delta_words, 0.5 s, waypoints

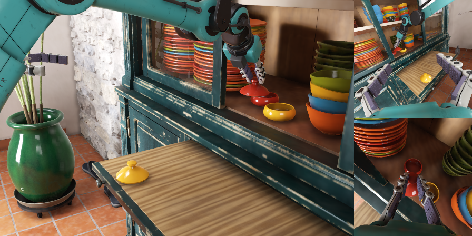R 217 238 1008, 39 68 62, 85 0 -53, 23. L -297 182 899, 99 7 -15, -15 1 -99, 116. Camera 457, 0 34 94, 100 0 0

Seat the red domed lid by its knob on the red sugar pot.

R right 46 down 14 away 72 tipaway 0 close 23 L right 0 tipaway 0
